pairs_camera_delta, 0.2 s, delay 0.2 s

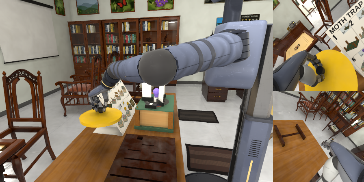R 238 -145 1315, -2 96 28, -30 -28 91, 96, tips 14 -27 114, 21 121 115, 4 122 115, -12 122 112, -28 115 94. L -177 85 781, 2 95 30, 94 8 -32, 22, tips 15 -27 125, 24 -64 126, 7 -64 125, -10 -43 56, -22 -42 51. Base. Camera 501, -2 -95 -30

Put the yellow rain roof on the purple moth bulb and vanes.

R: position x=+0 y=+0 z=+0 thumb thumb_x=+2 thumb_y=-1 thumb_z=+0 index index_x=+0 index_y=+0 index_z=+0 middle middle_x=+0 middle_y=+0 middle_z=+1 little little_x=-1 little_y=+3 little_z=-3 | L: position x=+35 y=-94 z=+6 rotation rx=+0.2 ry=+9.9 rz=+2.8 grip=-15 thumb thumb_x=+2 thumb_y=-19 thumb_z=-6 index index_x=-2 index_y=+11 index_z=-3 middle middle_x=-1 middle_y=+7 middle_z=-3 ring ring_x=+0 ring_y=+0 ring_z=+0 little little_x=+0 little_y=+0 little_z=+0
